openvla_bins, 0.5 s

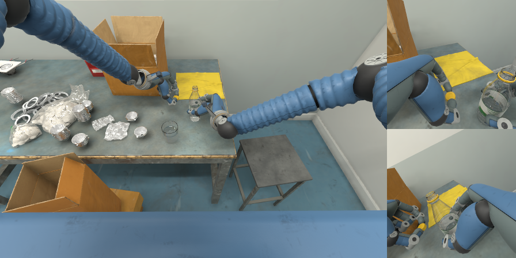R 10 -118 915, -68 -1 73, 57 -64 52, 53, tips 28 35 198, 37 113 200, 7 115 200, -22 107 193. L -95 -170 952, 47 60 65, -10 77 -63, 12, tips 30 -48 176, 32 -100 179, 11 -72 103, -18 -68 91. Camera 712, 0 -64 -77

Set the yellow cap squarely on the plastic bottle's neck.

129 128 128 128 128 128 64 128 128 128 128 128 128 128 128 128 128 128 128 140 101 76 130 98 93 0 128 127 128 128 128 128 128 128 127 128 127 127
